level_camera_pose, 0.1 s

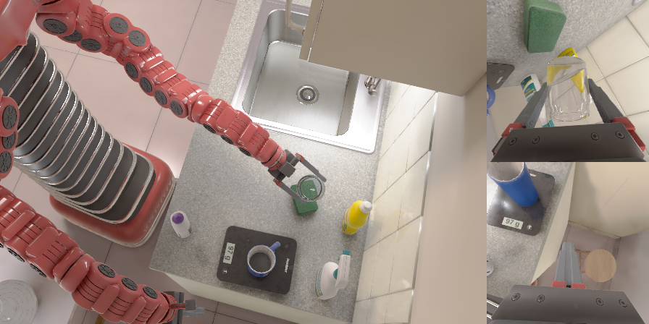R -103 1245 45, 50 87 -2, -4 0 -100, 0. L 210 1213 377, 74 52 -43, 64 -36 68, 75. Camera 1355, 1 94 35, 100 -1 0
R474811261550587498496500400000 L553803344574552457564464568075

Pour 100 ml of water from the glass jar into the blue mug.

L560807358577552463554476581065
